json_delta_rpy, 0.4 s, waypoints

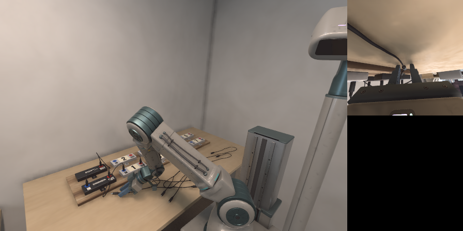R 239 -483 17, 62 -45 -64, 58 82 -1, 26. Base. Camera 504 187 646, -63 -72 -30, -76 65 4

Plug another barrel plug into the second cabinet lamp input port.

{"arm": {"position": {"x": 13.5, "y": -8.9, "z": 20.0}, "rotation": {"roll": 0.0, "pitch": -0.4, "yaw": -0.4}}, "base": {"forward": 0.1, "left": 0.0, "turn_left": 0.0}}
